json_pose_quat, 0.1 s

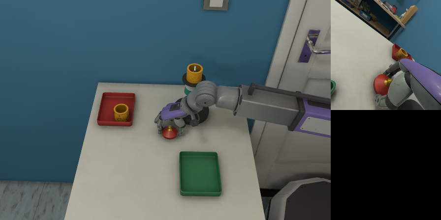R 766 -222 16, 0 0 -100, 90 -43 0, 51, tips 15 13 122, 24 80 123, 6 79 123, -9 31 78, -18 32 69. Camera 950 588 970, -14 -69 -71, -98 18 2
{"arm": {"position": [0.766, -0.222, 0.016], "rotation": [0.001, 0.846, 0.533, -0.002], "gripper": 0.051, "thumb": [0.015, 0.013, 0.122], "index": [0.024, 0.080, 0.123], "middle": [0.006, 0.079, 0.123], "ring": [-0.009, 0.031, 0.078], "little": [-0.018, 0.032, 0.069]}}

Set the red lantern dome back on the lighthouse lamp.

{"arm": {"position": [0.766, -0.222, 0.017], "gripper": 0.035, "thumb": [0.019, 0.058, 0.105], "index": [0.022, 0.056, 0.119], "middle": [0.006, 0.056, 0.115], "ring": [-0.009, 0.030, 0.074], "little": [-0.016, 0.031, 0.065]}}
